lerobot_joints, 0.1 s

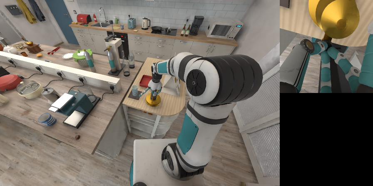R joints -7 11 115 -1 52 154, 519 56 181, 3 -1 -100, -83 -56 -2, 5, tips 0 -10 146, 111 -36 131, 6 8 146, -8 8 146, -113 -37 129. Torso joints 735. Base. Camera 16 185 778, 65 -2 -76, -2 -100 0
{"j1.pos": -7.2, "j2.pos": 11.3, "j3.pos": 115.0, "j4.pos": -0.8, "j5.pos": 52.0, "j6.pos": 153.8, "grip.pos": 3, "thumb_x.pos": 0.0, "thumb_y.pos": -10.3, "thumb_z.pos": 146.4, "index_x.pos": 111.0, "index_y.pos": -35.6, "index_z.pos": 131.0, "middle_x.pos": 5.9, "middle_y.pos": 8.3, "middle_z.pos": 146.2, "ring_x.pos": -7.5, "ring_y.pos": 7.8, "ring_z.pos": 146.0, "little_x.pos": -113.1, "little_y.pos": -36.9, "little_z.pos": 128.9, "t1.pos": 735.0, "forward.pos": 0.0, "left.pos": 0.0, "turn_left.pos": 0.0}

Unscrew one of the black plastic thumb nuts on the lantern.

{"j1.pos": -7.1, "j2.pos": 12.0, "j3.pos": 115.5, "j4.pos": -0.5, "j5.pos": 51.2, "j6.pos": 127.3, "grip.pos": 3, "thumb_x.pos": 0.0, "thumb_y.pos": -10.9, "thumb_z.pos": 146.8, "index_x.pos": 113.6, "index_y.pos": -36.6, "index_z.pos": 128.1, "middle_x.pos": 5.9, "middle_y.pos": 8.9, "middle_z.pos": 146.9, "ring_x.pos": -5.0, "ring_y.pos": 9.7, "ring_z.pos": 146.4, "little_x.pos": -113.8, "little_y.pos": -37.3, "little_z.pos": 128.2, "t1.pos": 734.0, "forward.pos": 0.1, "left.pos": -0.1, "turn_left.pos": 0.0}
